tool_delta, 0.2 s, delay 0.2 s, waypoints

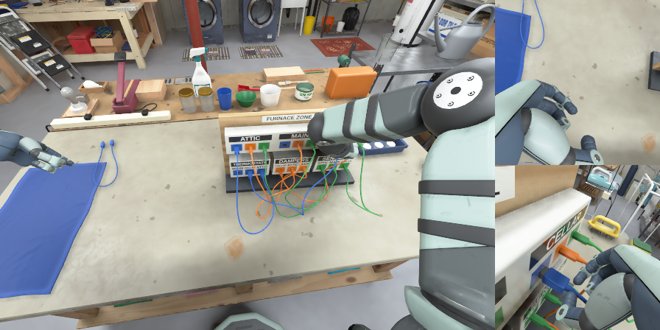R 289 480 475, -5 87 48, 100 0 9, 5, tips 15 27 91, 15 52 92, 6 36 62, -8 34 55. L -373 329 287, 81 57 -11, 44 -72 -54, 19, tips 14 -17 90, 14 -62 91, 5 -36 63, -9 -34 55. Base. Head -7 49. Camera 677, 0 75 66, 100 0 0

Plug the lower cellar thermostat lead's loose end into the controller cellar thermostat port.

R500500500500500500495t500503500i501492500m500500500r499500500 L500501500500501499500t499500500i500500500m500500500r500500500 B500500500
